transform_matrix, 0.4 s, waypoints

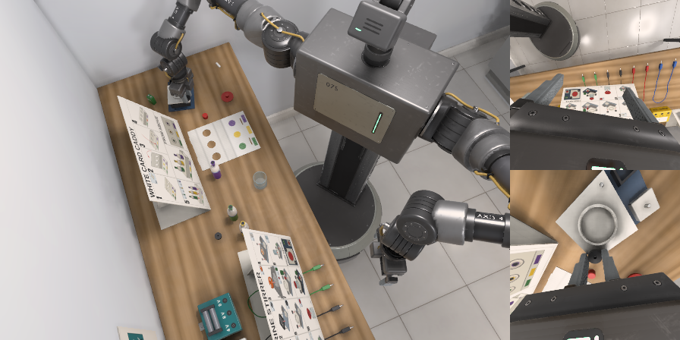R 165 -650 69, 0 0 -100, -97 -25 0, 25. L 399 260 327, 0 0 -100, 83 55 0, 110. Base. Camera 719 159 1338, -31 -28 -91, -57 82 -6
right matrix: 0.250 -0.968 0.000 0.165 -0.968 -0.250 0.001 -0.650 -0.001 0.000 -1.000 0.069; gripper: 0.025
left matrix: -0.552 0.834 0.000 0.399 0.834 0.552 0.004 0.260 0.003 0.002 -1.000 0.327; gripper: 0.110
base: 0.000 0.000 0.000

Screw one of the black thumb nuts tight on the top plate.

right matrix: -0.267 -0.964 0.000 0.165 -0.964 0.267 0.000 -0.650 0.000 0.000 -1.000 0.069; gripper: 0.014
left matrix: -0.552 0.834 -0.001 0.400 0.834 0.552 0.004 0.260 0.003 0.001 -1.000 0.327
